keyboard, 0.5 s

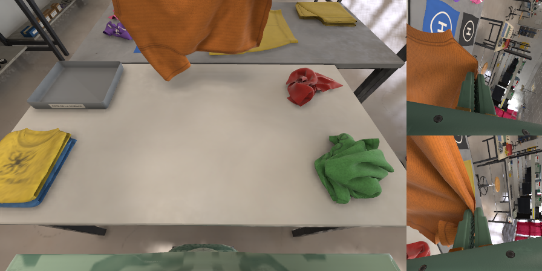R 128 19 566, -1 46 89, 0 -89 46, 4. L -205 48 566, 0 47 88, 0 -88 47, 3. Base. Head 0 56. Camera 512, 0 83 56, 100 0 0

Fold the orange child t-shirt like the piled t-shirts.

R> s1 x2 L> a1 s1 x3
